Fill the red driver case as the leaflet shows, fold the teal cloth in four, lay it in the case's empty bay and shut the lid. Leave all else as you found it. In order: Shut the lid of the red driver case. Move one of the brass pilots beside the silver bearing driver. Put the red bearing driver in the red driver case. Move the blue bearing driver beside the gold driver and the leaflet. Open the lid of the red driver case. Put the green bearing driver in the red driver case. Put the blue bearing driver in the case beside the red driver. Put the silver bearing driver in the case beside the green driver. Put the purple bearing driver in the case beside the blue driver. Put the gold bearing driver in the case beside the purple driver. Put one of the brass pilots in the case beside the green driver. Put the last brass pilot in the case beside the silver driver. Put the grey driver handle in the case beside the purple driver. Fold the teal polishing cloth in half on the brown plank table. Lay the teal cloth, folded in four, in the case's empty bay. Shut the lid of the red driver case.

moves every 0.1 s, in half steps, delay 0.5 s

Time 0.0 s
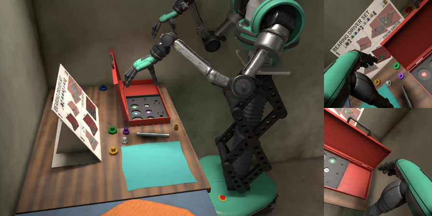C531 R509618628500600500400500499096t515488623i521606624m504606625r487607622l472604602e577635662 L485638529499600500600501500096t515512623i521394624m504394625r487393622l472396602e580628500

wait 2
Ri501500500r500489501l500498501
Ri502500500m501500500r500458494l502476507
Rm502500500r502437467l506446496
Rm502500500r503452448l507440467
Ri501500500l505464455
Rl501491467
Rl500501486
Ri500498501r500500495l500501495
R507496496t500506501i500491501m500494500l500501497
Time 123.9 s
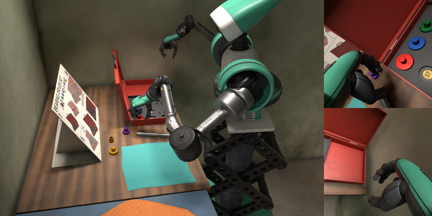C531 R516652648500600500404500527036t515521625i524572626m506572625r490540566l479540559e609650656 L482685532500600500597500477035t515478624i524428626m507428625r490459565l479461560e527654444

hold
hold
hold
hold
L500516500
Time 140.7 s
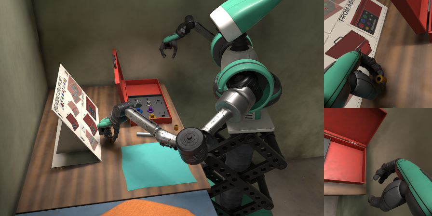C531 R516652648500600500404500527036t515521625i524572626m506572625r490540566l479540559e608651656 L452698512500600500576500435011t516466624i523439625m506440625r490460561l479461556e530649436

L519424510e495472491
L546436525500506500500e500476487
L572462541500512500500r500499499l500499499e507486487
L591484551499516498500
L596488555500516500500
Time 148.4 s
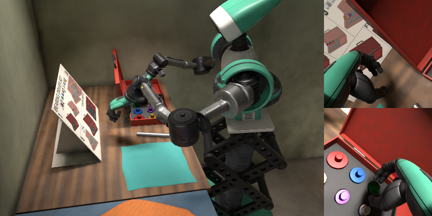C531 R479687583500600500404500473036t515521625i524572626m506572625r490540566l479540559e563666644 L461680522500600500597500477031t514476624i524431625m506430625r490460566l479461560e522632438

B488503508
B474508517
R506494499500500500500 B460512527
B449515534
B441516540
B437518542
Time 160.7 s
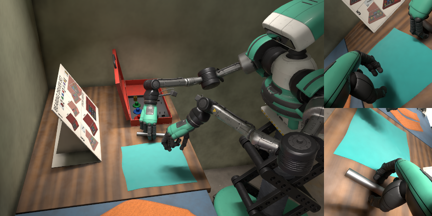C531 R496699522501600508491508401035t515522624i524572625m506571625r490541566l479539560e565658586 L520680475500600500600500501031t514476624i524431625m506430625r490460566l479461560e599631408

Rt500512500i500487500m500489500
Rt500499500i500493500
Rt500501499i499499500m500498499
Rt501517494i498494497m499493496r500500499l500500499
Rt503531489i498489495m499488494r500500497l500500497
Rt505539482i497483493m499482491
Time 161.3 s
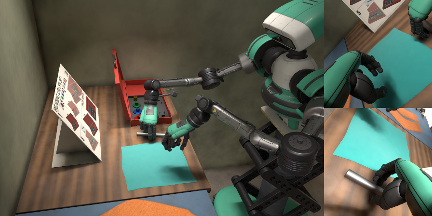C531 R496699522501600508491508401018t515530625i524564626m506562626r490541566l479539560e565658586 L520680475500600500600500501031t514476624i524431625m506430625r490460566l479461560e599631408

Ri497483493r500500497l501500497
Rr500500497
Rm498481491r500500497l501501498
Rr500500497l500500498
Rt504536483m497482491l500500498
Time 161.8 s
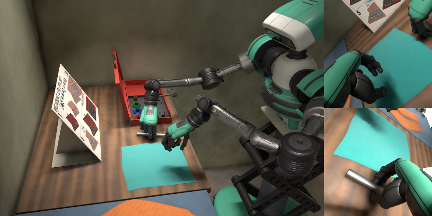C531 R496699522501600508491508401015t515531624i523560625m506561625r490541565l479539558e565658586 L520680475500600500600500501031t514476624i524431625m506430625r490460566l479461560e599631408

R502494504t504534484i498484494m496483492r500501497l500500498
R500476504
R500452509t504533485i498484494l500501498
R502430517500502500500t504532486r499501498
R507432526500512500500t503532486i498484494m499483492l500501499
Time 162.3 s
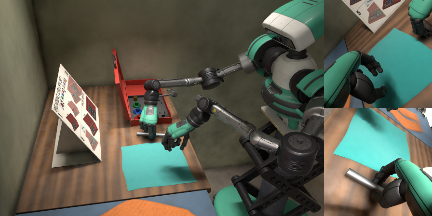C531 R496699522501600508491508401014t516532624i523560625m509560625r490540560l479540554e565658586 L520680475500600500600500501031t514476624i524431625m506430625r490460566l479461560e599631408

R509450534500526500500r499501499l500501499
R511472542500536500500t503531487e521506555
R512482551500540500500
R513482557500540500500
R514482559500540500500
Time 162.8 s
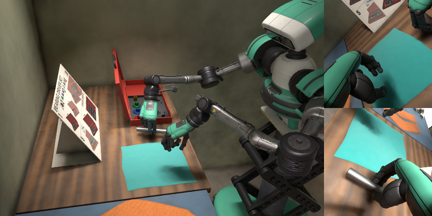C531 R496692524501600509491509401014t515532624i523561625m506561626r490542557l479541551e565657588 L520680475500600500600500501031t514476624i524431625m506430625r490460566l479461560e599631408

R515486558502540499500t503531487i497486494m501485492r500501500
R513486557502540499500
R511490558502538499500
R509492559500538500500
R511496558500540500500
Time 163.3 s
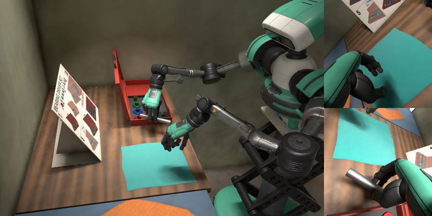C531 R499684537503600508460508409014t515532624i524560625m505560626r490542556l478542551e571658603 L520680475500600500600500501031t514476624i524431625m506430625r490460566l479461560e599632408

R511498558500540500500
R510502561502540499500
R508504561502538499500
R508506561502538499500
R506508561500540500500
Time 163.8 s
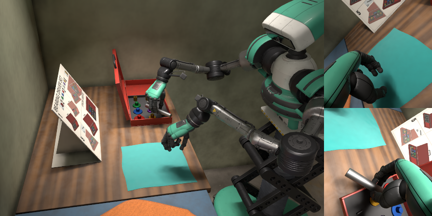C531 R502682551506600506431508428014t515532624i524560625m507561625r490543556l478542551e580658615 L520680475500600500600500501031t514476624i524431625m506430625r490460566l479461560e599632408

R507510560500540500500
R507512560502538499500m498484492
R505510552502534499500
R503506539500526500500
R503502523500516500500
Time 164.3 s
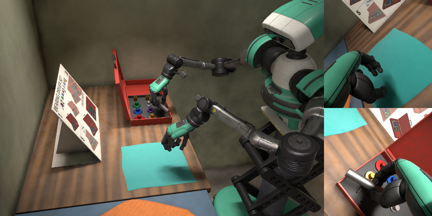C531 R504683566508600504411509455014t515532624i524560625m507561625r490543556l478542551e588657624 L520680475500600500600500501031t514476624i524431625m506430625r490460566l479461560e599632408

hold
R501498502
hold
hold
R500510500503500501500
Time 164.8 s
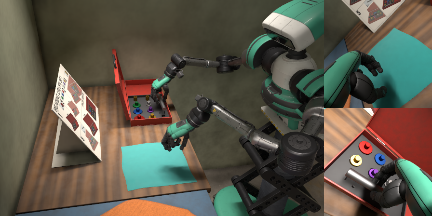C531 R505686579508600501402509482014t515532624i523561625m506561625r490543556l478542551e594656629 L520680475500600500600500501031t514476624i524431625m506430625r490460566l479461560e599632408

R500524500505500502500
R500530500
R500526500503500501500
R500522500
R502520499
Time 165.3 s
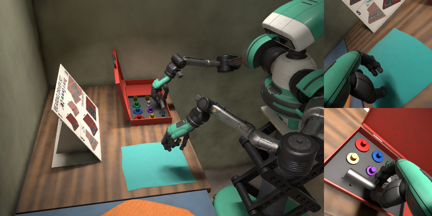C531 R505687579509600501402509484014t515532624i523561625m506561625r490543556l478542551e594656629 L520680475500600500600500501031t514476624i524431625m506430625r490460566l479461560e599632408

R502510499
R500502500
hold
hold
hold
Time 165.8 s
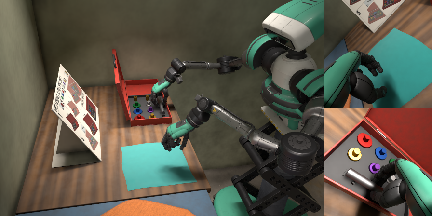C531 R504693580508600504402509484014t515532624i523561625m506561625r490543556l478542551e595658628 L520680475500600500600500501031t514476624i524431625m506430625r490460566l479461560e599632408

Rt501517495i499492498m499491496 L492504486t501507500i500493500m500494500
Rt501500500i500499500m500499500 L479510470500498500500
Rt500499500i500501500m500501500 L463518445501496497500m500495500
R500492500t500499500i500502500m500502500 L451524426
R500478500t500499500i500502500m500502500 L443526415499496498500
R500462496t500498500i500503500m500503500 L445526419500496500500
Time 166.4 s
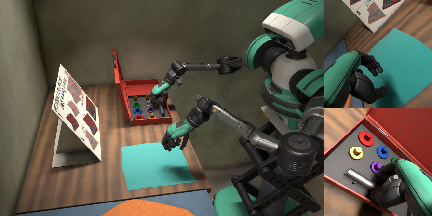C531 R504695579508600504402509484014t515532624i523561625m506561625r490543556l478542551e595658628 L520680475500600500600500501031t514476624i524430625m506430625r490460566l479461560e599632408

R495450478500498500500t500497500m500503500r500499502l500499501 L457520437500496500500
R491450455t500499500r500500504l501498505 L471516454
R489468424498496501500t500495499i500506500m500506499r500499504l500499504 L483508477
R488490402498494501500t500490499i500511500m500511499r500497504l501498504 L493502492500500500500
R487504391499492503500t500491500i500510500r500498504l501499504
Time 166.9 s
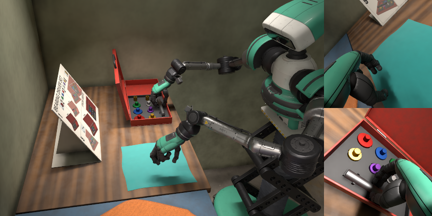C531 R504691579508600504402508484020t515529625i524564625m506564626r490543556l478542551e594657628 L508686458502600500600498504044t515483624i524424625m506424625r490460566l479461560e601633407

R486506390499492503500r500499505l501499504
R486506390497494504500
R486504390497494504500
R486506390497494504500
R486506390496492502500
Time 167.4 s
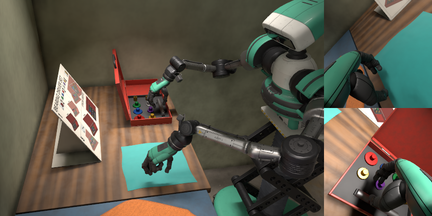C531 R501685560507600504402507480041t515519624i524574625m506575625r490540562l479539557e584661617 L504688452503600500600497505044t515483624i524424625m506424625r490460566l479461560e600634408

R487506389496492502500e464498426
R486504390497494504500
R485506392497494504500
R487506396497494504500
R489504417
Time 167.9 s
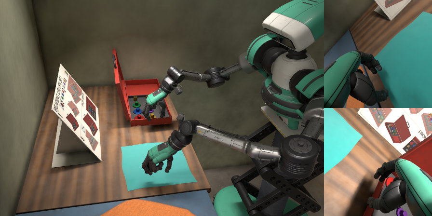C531 R498686533505600503404505474044t515517625i524576625m506576625r490540566l479539559e574664598 L504688452502600500600498505044t515483624i524424625m506424625r490460566l479461560e600634408

R494500442499496503500
R496500472 L500500500
R499500489
hold
hold
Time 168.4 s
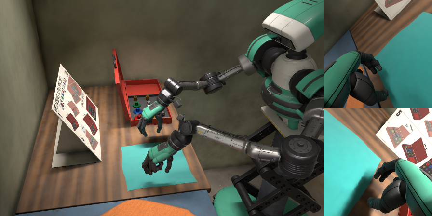C531 R495688507503600502405503469044t515517625i524576625m506576625r490540566l479539559e567662579 L504688452502600500600498505044t515483624i524424625m506424625r490460566l479461560e600634408

hold
hold
hold
L502498499
hold
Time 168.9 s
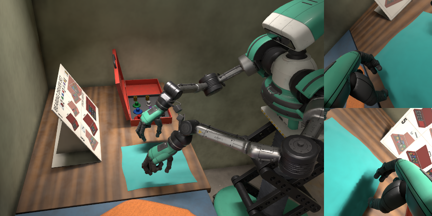C531 R494688503502600501405503468044t515517625i524576625m506576625r490540566l479539559e567662576 L504688452502600500600498505044t515483624i524424625m506424625r490460566l479461560e600634408

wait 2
R501512502 L503512501
R501526502 L504526503e500502500
R504540503 L505542504
R504544503498500501500 L503544505
R504544503 L503544505
R501536502 L502534504
R501520502 L501520502
hold
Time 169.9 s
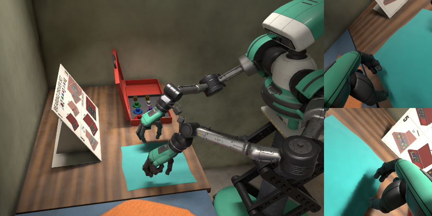C531 R494691503502600501405503468044t515517625i524576625m506576625r490540566l479539559e567663576 L504691452502600500600498505044t515483624i524424625m506424625r490460566l479461560e600634408

hold
Rm500500501
hold
hold
Rm501501501 L500502500
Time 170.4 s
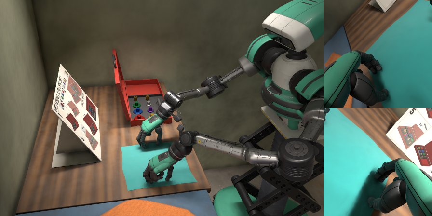C531 R495699504502600500405502468044t515517625i524576625m506576625r490540566l479539559e570666577 L505700453502600500600498505044t515483624i524424625m506424625r490460566l479461560e600637409

R500506500 L500504500
R500508500 L500508500
R502510499m500501501
Rt500503500i500498501m500498501 L503510501t500497501i500502501m500502501
Rt500506500i500495500m500495500 Lt500495501i500504501m500504501
Ri500495500 Lt500495500i500504500m500504500
Rt500505500i500494500m500495500 Lt500494500i500506500m500505500
R503512501t500505500i500495500m500495500 L502512499t500495500i500506500m500505500
Rt500505500i500494500m500495500 Lt500496500m500505500
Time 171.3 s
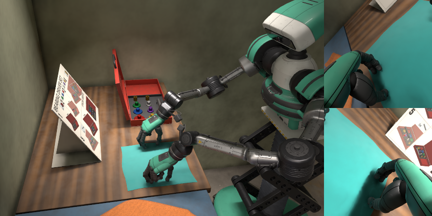C531 R494699504501600500405501468043t515518625i524576625m506576625r490540566l479539559e570666577 L504700453501600500600499505043t515482624i524424625m506424625r490460566l479461560e600638409

Rt500505500i500494500m500495500 Lt500495500i500506500m500505500
R501510502t500505500i500494500m500495500 Lt500495500i500506500m500505500
Rt500505500i500494500m500495500 Lt500495500i500506500m500505500
R501512502t500505500i500494500m500495500 Lt500495500i500506500m500505500
Rt500506500i500494500m500495500 Lt500495500i500506500m500505500
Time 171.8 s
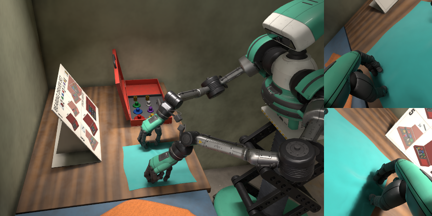C531 R495699503501600500405500468028t515525625i524569626m507568625r490540566l479539559e570666577 L504700453501600500600499505029t515474625i524430626m506431625r490460566l479461560e600638409

Rt500506500i500494500m500495500 Lt500494500i500506500m500505500
Rt500506500i500494500m500495500 Lt500494500i500506500m500505500
Rt500507499i500494499m500495500 L501514497t500494500i500506500m500505500
Rt500507499i500494499m500495500 Lt500494500i500506500m500505500
Rt500502499i500494500m500494500 Lt499492499i500507499m500506499
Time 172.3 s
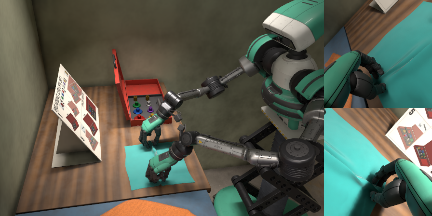C531 R495699503501600500405501468013t515532625i524561626m507560625r490540566l479539559e570666577 L504700453501600501600499505014t515467625i524438626m506439625r490460566l479461560e600638409

Rm499499500 Lt499491499i499501499m500506500
Ri499494498 L502512499t499496498i499500499m500506499
Rt500511497i498497498m499496498 Lt500491497i499505499m499504498l500500499
Rt501519494i498495497m500492496r500500497l500501498 Lt501483494i498510498m499506497r500500498l500500498
R499510503t502524491i497493496m499490495l501500497 Lt502476491i497512496m499509495r500500497l501500497
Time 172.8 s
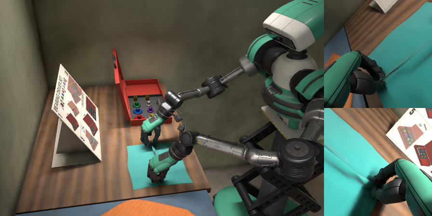C531 R495699503501600500405501468002t515537625i524553626m507555626r490540566l479539559e570666577 L504700453501600501600499505002t516462626i524445626m507445626r490460566l479461560e600638409

Rm499492496r500500497l501500497 Lt502474490i497511496m499509495r500500497
Ri498492496r500500497l501501497 Lm499509495r500500497l501499497
Rl501500498 Li498511495r500500497
Rr500500497l500500498 Lr500500497l500500498
Rl500500498 Lr500500497l500500498
